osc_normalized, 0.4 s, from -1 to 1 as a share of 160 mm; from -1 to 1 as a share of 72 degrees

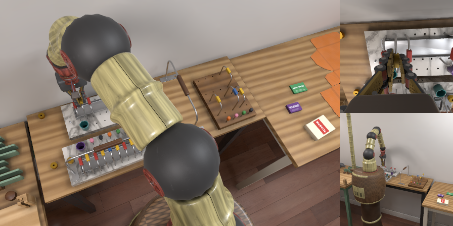R 648 250 95, 0 1 -100, 10 -99 -1, 11. Base. Camera 85 142 1005, 40 -22 -89, -30 -95 10

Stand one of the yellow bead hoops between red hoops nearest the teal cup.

[0.005, 0.005, -0.008, 0.002, 0.001, 0.000, 0.61, 0.000, 0.000, 0.000]
